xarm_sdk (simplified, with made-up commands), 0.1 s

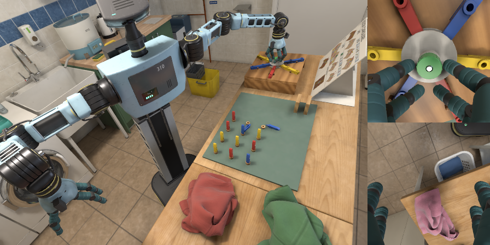R 361 -439 258, 0 0 -100, 0 100 0, 112, tips 19 -66 131, 19 66 131, -19 66 131, -19 -66 131. L 148 751 125, 0 0 -100, 100 -5 0, 35, tips 19 26 131, 19 -25 131, -19 -13 128, -19 14 128. Base. Camera 802 -257 776, -66 32 -68, 58 79 -19
right.set_servo_cartesian([360.9, -439.1, 258.4, -179.9, -0.1, -180.0])
right.set_gripper_position(850)
right.move_thumb(18.6, -65.9, 131.1)
right.move_index(18.6, 65.7, 131.2)
right.move_middle(-18.6, 65.7, 131.2)
right.move_ring(-18.6, -65.7, 131.2)
left.set_servo_cartesian([147.6, 751.2, 124.6, -179.9, 0.1, 87.2])
left.set_gripper_position(264)
left.move_thumb(18.8, 25.6, 130.9)
left.move_index(18.6, -25.3, 131.1)
left.move_middle(-18.6, -13.1, 128.2)
left.move_ring(-18.6, 13.8, 128.2)
base.move(0.0, 0.0, 0.0)

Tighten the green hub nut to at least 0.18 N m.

right.set_servo_cartesian([360.7, -439.4, 258.2, -180.0, -0.1, -180.0])
left.set_servo_cartesian([148.6, 750.2, 125.1, -179.9, 0.1, 89.4])
left.set_gripper_position(294)
left.move_thumb(18.8, 27.0, 130.9)
left.move_index(18.6, -26.9, 131.0)
left.move_middle(-18.6, -25.0, 130.7)
left.move_ring(-18.6, 25.2, 130.7)
base.move(-0.1, -0.1, 0.0)
